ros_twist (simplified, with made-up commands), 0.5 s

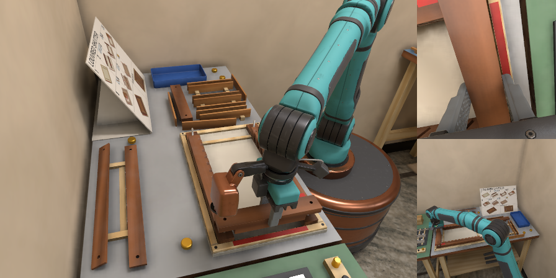R 585 571 67, 0 0 -100, -9 100 0, 39. Camera 794 966 607, -13 -77 -62, -99 16 2

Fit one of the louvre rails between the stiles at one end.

twist: {linear: {x: 0.001, y: 0.002, z: -0.017}, angular: {x: 0.01, y: -0.03, z: 0.00}}
gripper: {position: 0.029}
